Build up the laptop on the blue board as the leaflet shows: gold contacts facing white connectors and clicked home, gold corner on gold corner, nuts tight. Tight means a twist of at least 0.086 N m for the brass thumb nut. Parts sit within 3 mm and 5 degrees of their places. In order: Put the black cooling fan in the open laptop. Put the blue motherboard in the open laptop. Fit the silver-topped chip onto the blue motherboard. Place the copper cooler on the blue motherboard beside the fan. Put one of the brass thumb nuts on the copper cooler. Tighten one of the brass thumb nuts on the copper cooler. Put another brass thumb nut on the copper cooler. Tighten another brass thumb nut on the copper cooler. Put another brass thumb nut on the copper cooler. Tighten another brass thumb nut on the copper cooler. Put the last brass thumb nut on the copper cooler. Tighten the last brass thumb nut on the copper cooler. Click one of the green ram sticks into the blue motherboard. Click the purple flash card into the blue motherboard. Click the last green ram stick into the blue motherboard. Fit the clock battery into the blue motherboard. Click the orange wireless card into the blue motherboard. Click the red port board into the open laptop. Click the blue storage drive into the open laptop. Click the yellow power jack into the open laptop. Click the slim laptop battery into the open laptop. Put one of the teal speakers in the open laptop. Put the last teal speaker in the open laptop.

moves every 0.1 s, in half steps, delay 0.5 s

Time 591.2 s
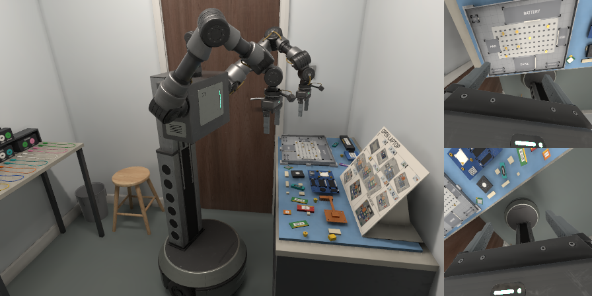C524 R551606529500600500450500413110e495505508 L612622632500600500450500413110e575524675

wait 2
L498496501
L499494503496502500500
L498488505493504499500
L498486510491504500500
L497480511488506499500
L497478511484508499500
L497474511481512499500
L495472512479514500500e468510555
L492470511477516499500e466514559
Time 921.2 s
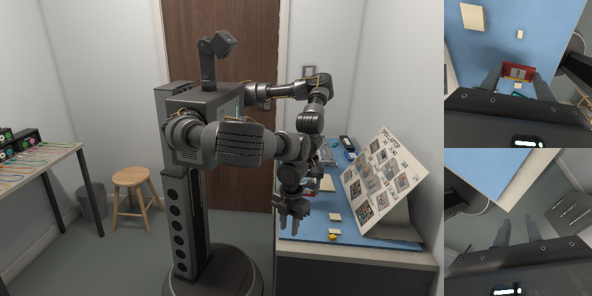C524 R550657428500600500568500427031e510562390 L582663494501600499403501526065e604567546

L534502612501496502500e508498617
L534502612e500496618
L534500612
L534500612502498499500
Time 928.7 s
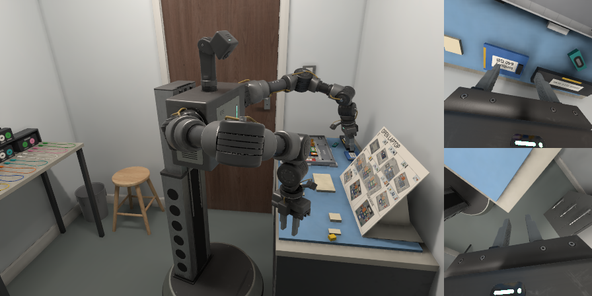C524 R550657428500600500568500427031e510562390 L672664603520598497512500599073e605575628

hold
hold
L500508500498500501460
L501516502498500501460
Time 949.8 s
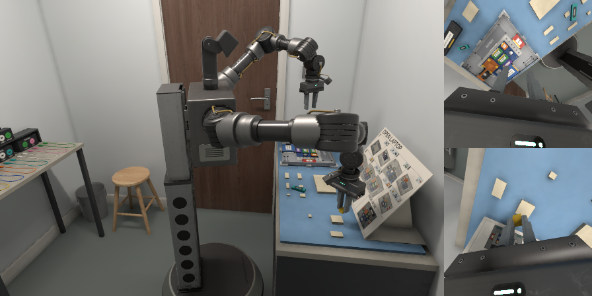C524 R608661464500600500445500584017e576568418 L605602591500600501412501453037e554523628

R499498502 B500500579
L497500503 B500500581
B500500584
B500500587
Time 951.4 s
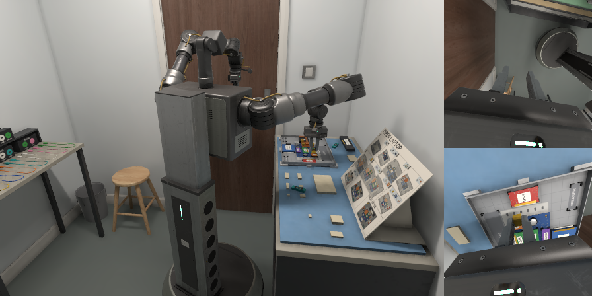C524 R615661592500600500401500511017e630567534 L515602670500600500479500402037e458523655

R501500497 B500500548
L501500498 B500500541
B500500534
B500500526
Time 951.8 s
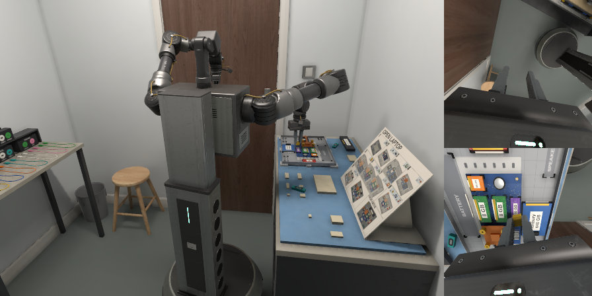C524 R601661619500600500400500491017e627567566 L487602675500600500500500400037e433523649

R502500500 L502500500 B500500519
B500500510
R504500497 L504500499 B503500504
B512500500
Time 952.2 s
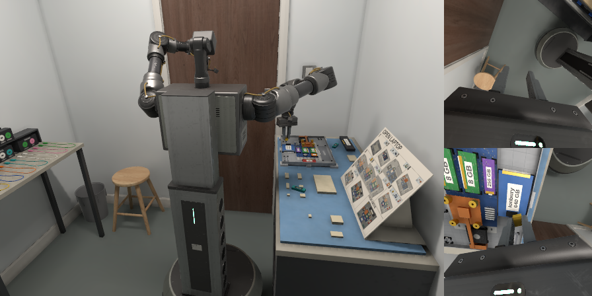C524 R588661636500600500403500477017e620567591 L467602675500600500514500401037e415523640

L502500502 B526500499
B540500498
B552500498
B560500498
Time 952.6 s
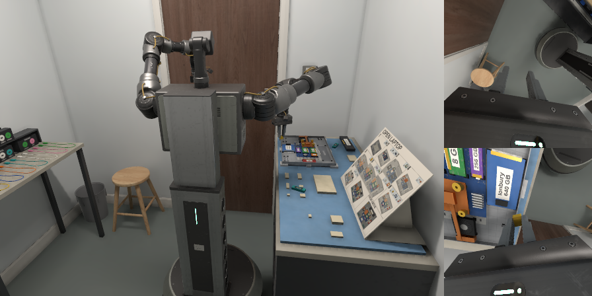C524 R584661640500600500404500473017e618567596 L462602675500600500518501402037e411523638

B564500499
B564500499
B560500499
B552500498
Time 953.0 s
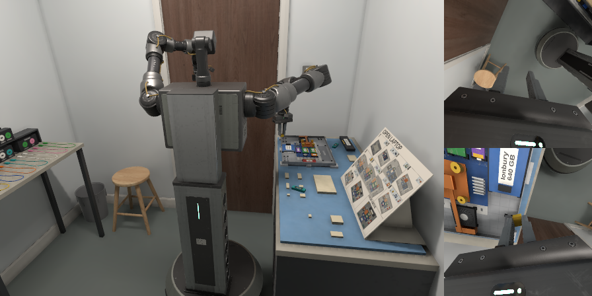C524 R587660651500600500404500473017e620567604 L465602686500600501518501402037e414523647

B540500499
B527500499
B513500499
B503500492
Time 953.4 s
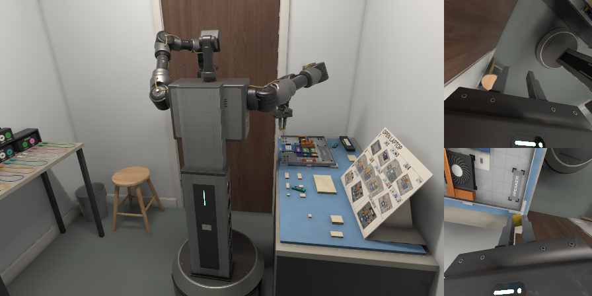C524 R592661677500600500404500474017e625567629 L471602713500600500517500402037e419523672

B499500479
L501496496 B499500462
R504502499 L506500501 B500500447
L509502502 B500500435
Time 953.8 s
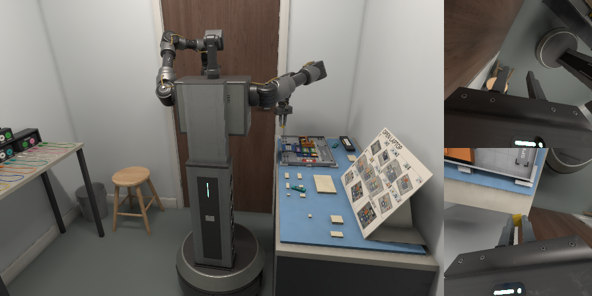C524 R596661692500600499403500474017e629567646 L474603728499600500517500401037e423523690

R503502497 B500500429
R501498496 B500500426
B500500429
B500500436
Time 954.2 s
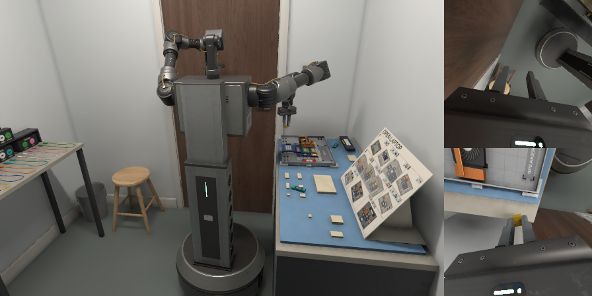C524 R605661680500600500401500483017e634567633 L487602728500600501508501400037e433523696

B500500447
B500500460
R497498502 L497500502 B500500477
R497498502
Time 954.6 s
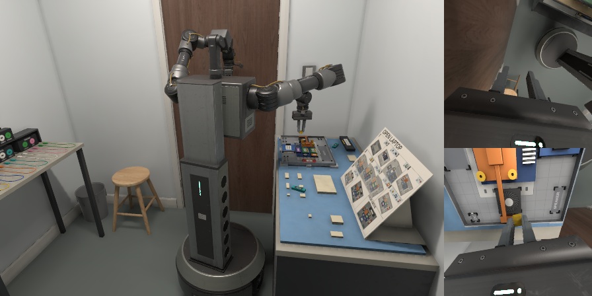C524 R620661657500600500400500501017e639567609 L513602725500600501489500401037e451523703

R496498505 L494500502
L495500503
hold
hold
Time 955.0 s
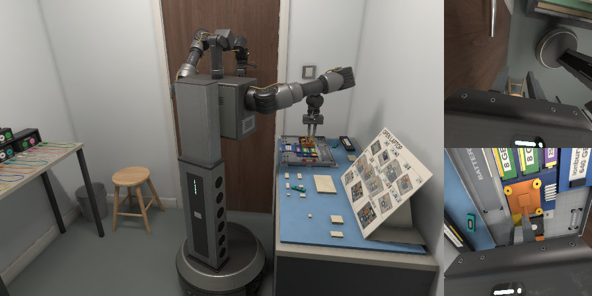C524 R629661636500600500401500516017e641567582 L533602720499600501475501403037e471523707

hold
hold
hold
R511500512
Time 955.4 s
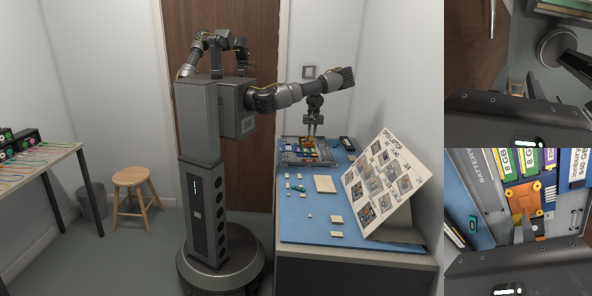C524 R628661637500600500401500516017e641567583 L532602720500600501475500403037e471523707

R524502525
R541504543
R551506555
R562506567
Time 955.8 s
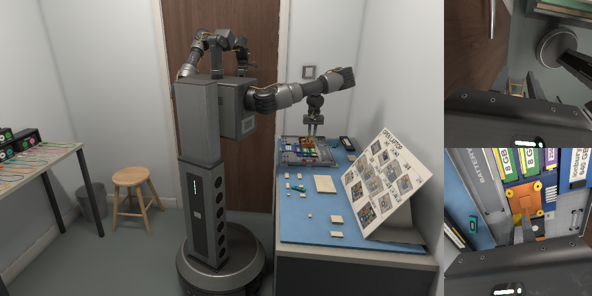C524 R628661637500600500401500516017e641567583 L532602720500600501475501403037e471523707

R564506570
R556506561
R543510546
R528514527
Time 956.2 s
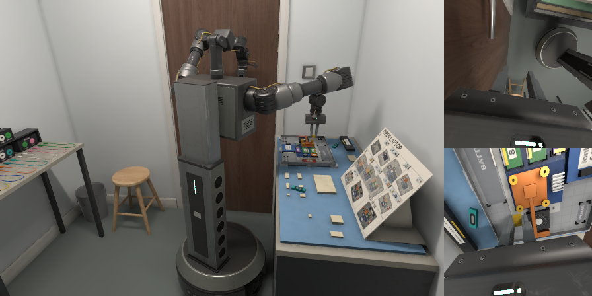C524 R635662645499600500401499516017e639568589 L533602720500600501475501403037e471523707

R513518513
R505516504
R501512502
R500508500
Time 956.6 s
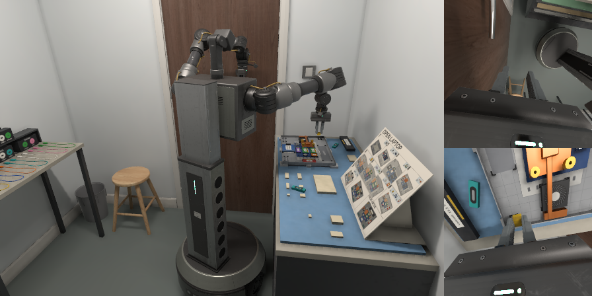C524 R646663656499600500401499516017e636570599 L532602720500600501475501403037e471523707

hold
hold
hold
hold
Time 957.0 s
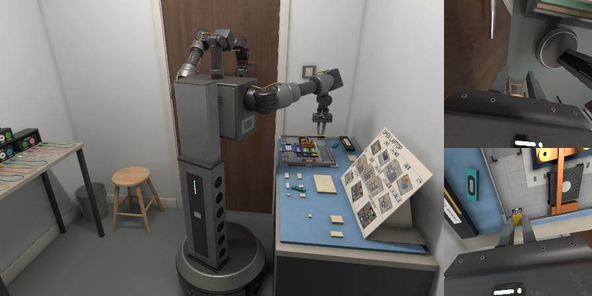C524 R648666658500600500401500516017e635572603 L533602720500600501475501403037e471523707

R497510499500502500500
R497520499500506500500
R498524501
R501516502
R500510500
R500506500
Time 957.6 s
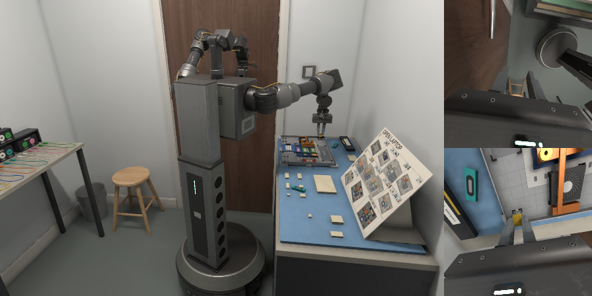C524 R648667658500600500401500516017e635573603 L532602720500600501475501403037e471523707

hold
hold
hold
hold
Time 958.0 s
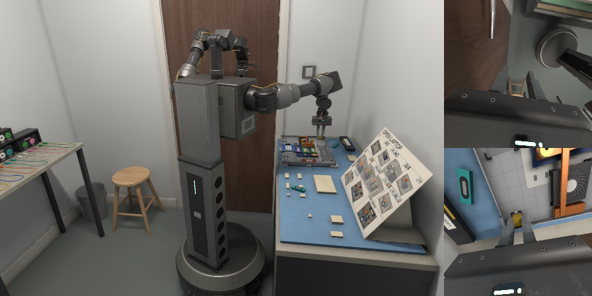C524 R648670659500600500402500518017e635576604 L532602720500600501475501403037e471523707

hold
R501514497
R501522497
R501530497
R500536500
R500536500
hold
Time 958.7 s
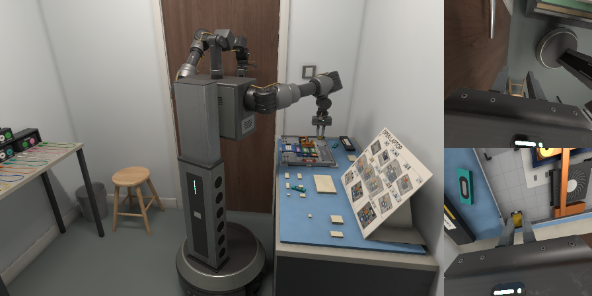C524 R648670659500600500402500519017e635576604 L532602720500600501475501403037e471523707

R502528499
R502518499
R502512499
R500506500
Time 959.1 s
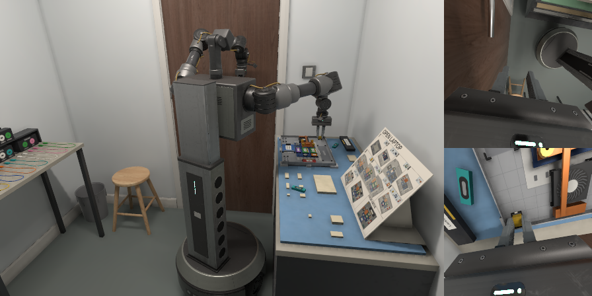C524 R648671659501600501402501519017e635576604 L531602719500600501475501403037e471523708

R500504500
hold
hold
R500500500
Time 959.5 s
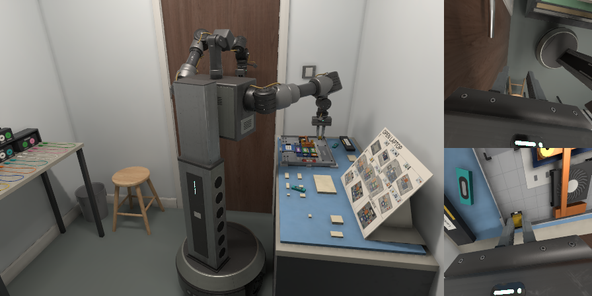C524 R648671659500600501402500519017e635576604 L532602720500600501475501403037e471523707

R500498500
R500504500
R500512500
R499520498
R499524498
R499526498
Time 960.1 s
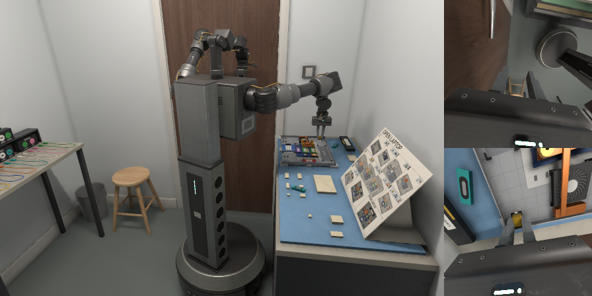C524 R648671659500600500402500518017e635576604 L532602720500600501475501403037e471523707

hold
hold
R499534498
R499542498e498516508
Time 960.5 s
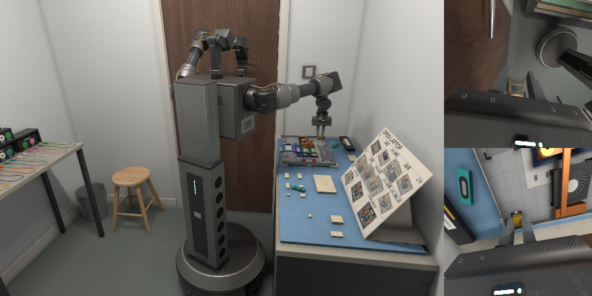C524 R648671659501600501402501519017e635576604 L532602720500600501475501403037e471523707

R501544497
hold
hold
R499538498
R499526498
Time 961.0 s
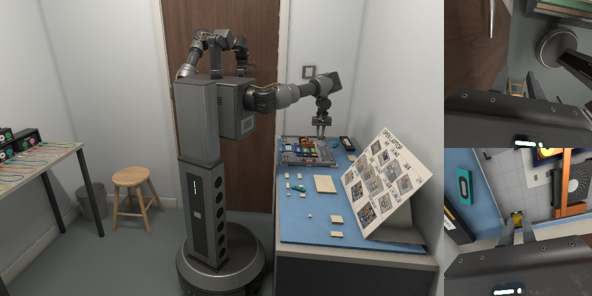C524 R648671659501600501402501519017e635576604 L532602719500600501475501403037e471523708

R499512498
R499502498
R499494498
hold
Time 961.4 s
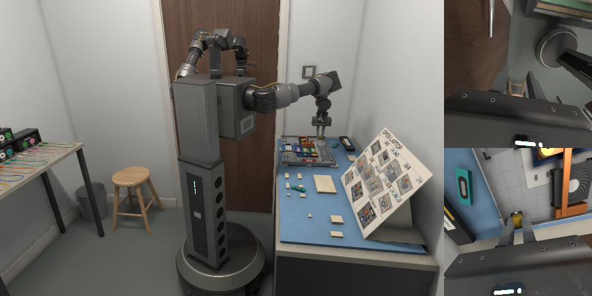C524 R648671659501600501402501519017e635576604 L531602719500600501475501403037e471523708

hold
hold
hold
hold
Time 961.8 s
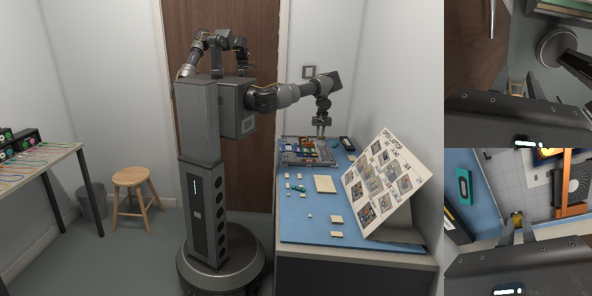C524 R648671659500600500402500519017e635576604 L533602720500600501475500403037e471523708

hold
R500486500
R500476500
R500478500
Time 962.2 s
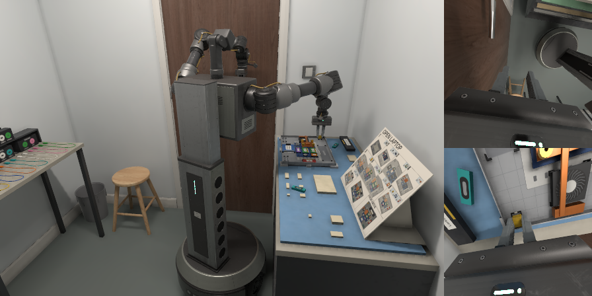C524 R648670658500600500402500518017e635575604 L532602720500600501475501403037e471523707

hold
hold
hold
hold
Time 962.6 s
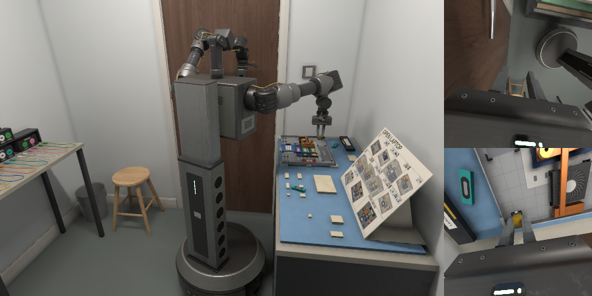C524 R648668659500600500402500518017e635574604 L533602720500600501475501403037e471523708

hold
R500510500500498500500
R501520502
R501522502500498500500
R501516502
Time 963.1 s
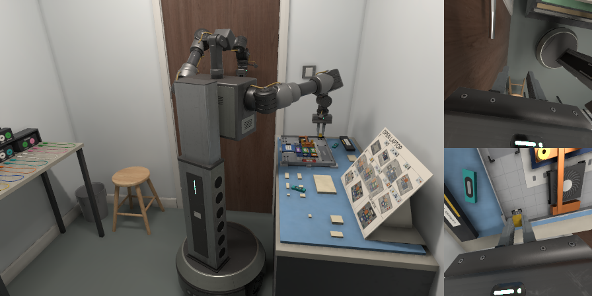C524 R648667658500600500402500518017e635573604 L533602720500600501475500403037e471523708

R500510500
R500506500
hold
hold
hold
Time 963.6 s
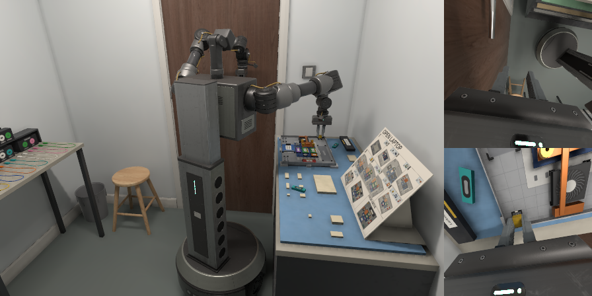C524 R648670659500600500401500517017e635575604 L533602720500600501475500403037e471523708

hold
hold
R500510500
R500518500
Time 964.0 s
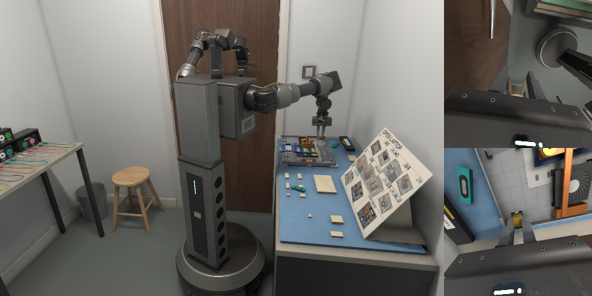C524 R648671659500600500401500517017e635576604 L532602720500600501475501403037e471523708

R500526500
R500532500
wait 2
R500524500
R500516500
R500508500
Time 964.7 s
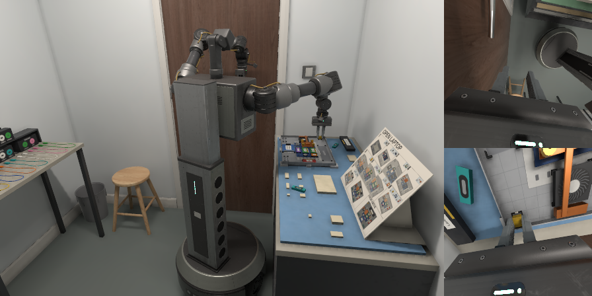C524 R648671659501600501402500517017e635576604 L532602719500600501475501403037e471523708

R500502500
hold
R498500501
hold
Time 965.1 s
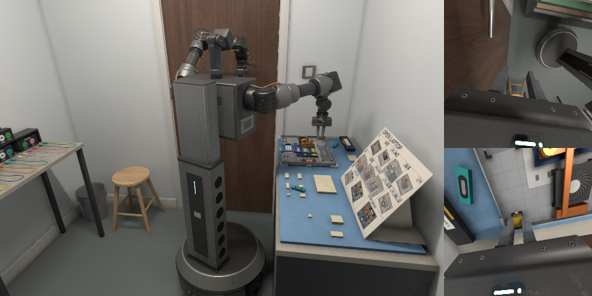C524 R648671659501600501402500518017e635576604 L532602719500600501475501403037e471523708

hold
hold
hold
hold
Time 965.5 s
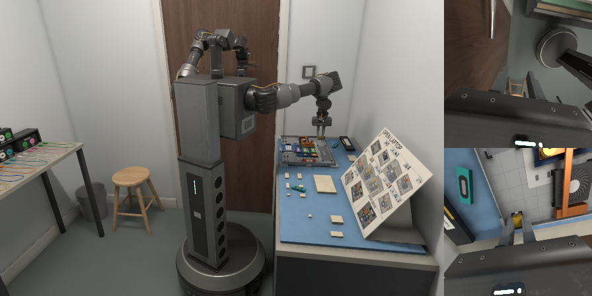C524 R648671659500600500401500517017e635576604 L532602720500600501475501403037e471523708

R500506500
R500512500
R500520500
R500526500
hold
R502528499
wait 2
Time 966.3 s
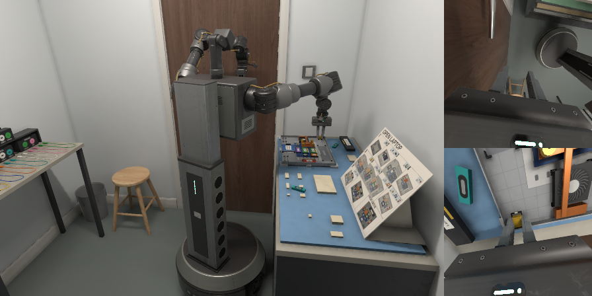C524 R648671659500600500402500517017e635576604 L532602720500600501475501403037e471523708

R502536499
R502544499
hold
hold
hold
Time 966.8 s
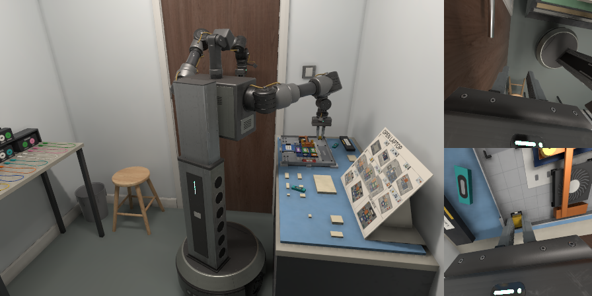C524 R648671659501600501402500517017e635576604 L532602719500600501475501403037e471523708

hold
R501524502
R501508502
R501500502
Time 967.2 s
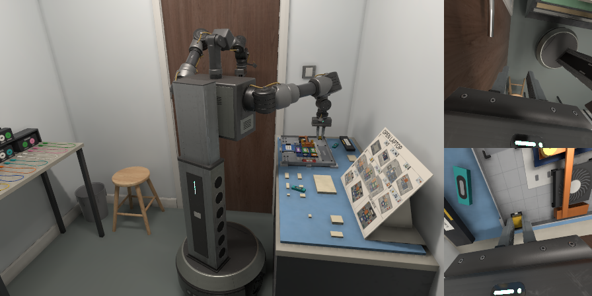C524 R648672659501600502402500518017e635577604 L531602719500600501475501403037e471523708

R501492502
hold
hold
R499498498
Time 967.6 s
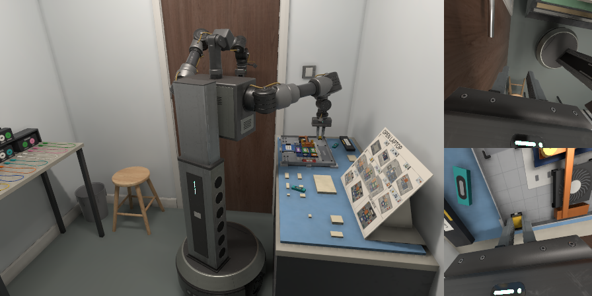C524 R648672659500600501402500518017e635577604 L532602720500600501475501403037e471523708

hold
hold
R500486500
R500476500
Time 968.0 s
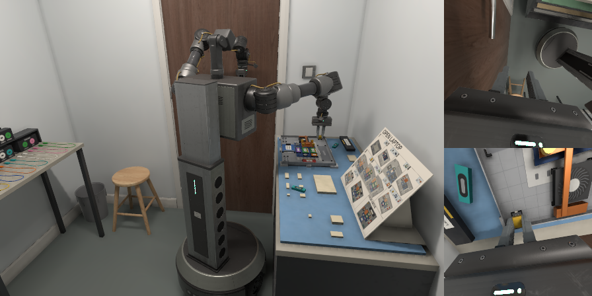C524 R648671659500600500401500517017e635576605 L532602720500600501475501403037e471523707

R500478500
R499492498
hold
hold
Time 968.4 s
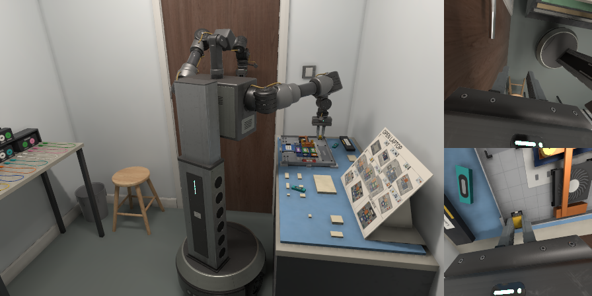C524 R648671659500600500401500517017e635575604 L533602720500600501475500403037e471523708

hold
hold
R500508500500502500500
R500516500
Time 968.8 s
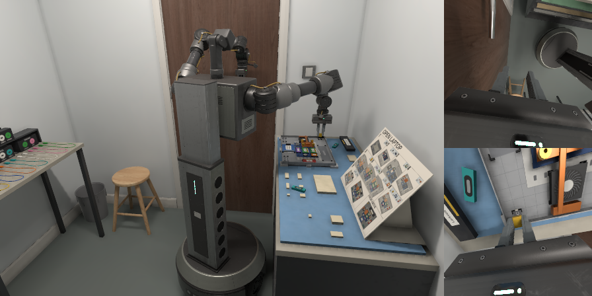C524 R648668659500600500401500517017e635574604 L532602720500600501475501403037e471523708

R500520500500502500500
R500516500
R500510500
hold
hold
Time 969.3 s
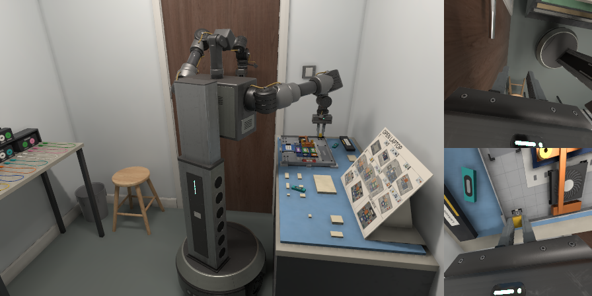C524 R648669659500600500402500518017e635575604 L532602720500600501475501403037e471523708

hold
hold
hold
hold
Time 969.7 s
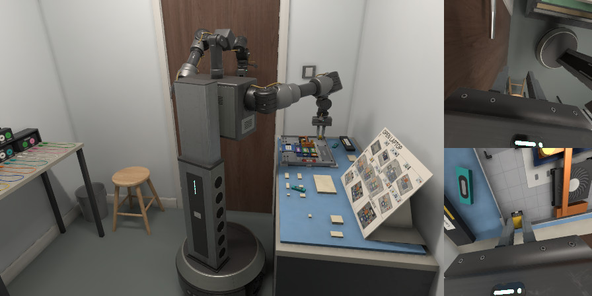C524 R648671659500600500402500518017e635576605 L532602720500600501475501403037e471523708

R500508500
R500516500
R500524500
R500524500
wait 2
R502516499
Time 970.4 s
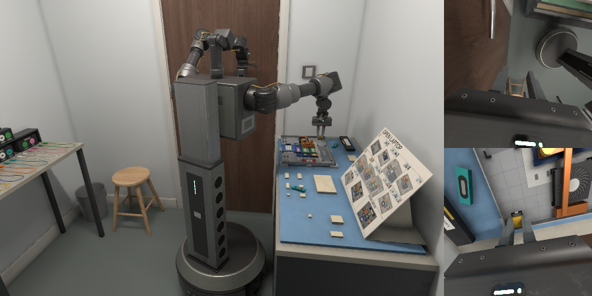C524 R648672659500600500402500518017e635577605 L532602720500600501475501403037e471523708

R502508499
R502502499
R500496500
R501494502
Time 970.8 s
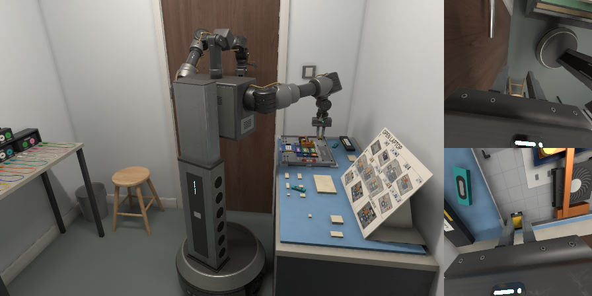C524 R648672659500600501402500519017e635577604 L532602719500600501475501403037e471523708

hold
hold
hold
hold
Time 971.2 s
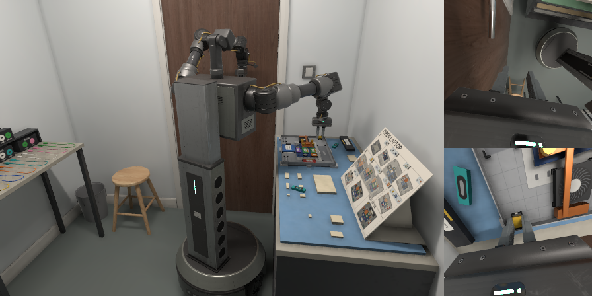C524 R648672659500600500402500518017e635577604 L532602720500600501475500403037e471523708

hold
hold
R499506498
R499514498
R500518500
